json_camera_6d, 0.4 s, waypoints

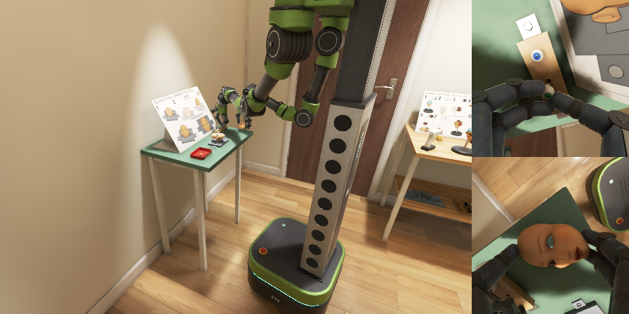R 45 -206 1571, -1 89 45, 56 38 -74, 71, tips 0 -45 145, 12 44 147, -12 43 147. L -93 -203 1594, -1 89 46, -63 -36 69, 0, tips 0 8 129, 12 -14 131, -12 -2 128. Base. Camera 1381, 1 -89 -46
{"right": {"position": [0.045, -0.206, 1.571], "rotation": [0.829, -0.247, 0.501, 0.559, 0.379, -0.738], "gripper": 0.071, "thumb": [0.000, -0.045, 0.145], "index": [0.012, 0.044, 0.147], "middle": [-0.012, 0.043, 0.147]}, "left": {"position": [-0.093, -0.203, 1.594], "rotation": [-0.779, 0.280, -0.560, -0.626, -0.365, 0.689], "gripper": 0.000, "thumb": [0.000, 0.008, 0.129], "index": [0.012, -0.014, 0.131], "middle": [-0.012, -0.002, 0.128]}, "base": [0.000, 0.000, 0.000]}

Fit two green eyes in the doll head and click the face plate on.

{"right": {"position": [0.045, -0.206, 1.571], "rotation": [0.829, -0.248, 0.501, 0.559, 0.379, -0.738], "gripper": 0.056, "thumb": [0.000, -0.019, 0.140], "index": [0.012, 0.022, 0.144], "middle": [-0.012, 0.022, 0.144]}, "left": {"position": [-0.094, -0.225, 1.532], "rotation": [-0.704, 0.318, -0.635, -0.710, -0.326, 0.624], "gripper": 0.000, "thumb": [0.000, 0.007, 0.128], "index": [0.012, -0.008, 0.129], "middle": [-0.012, -0.003, 0.129]}, "base": [0.000, 0.000, 0.000]}
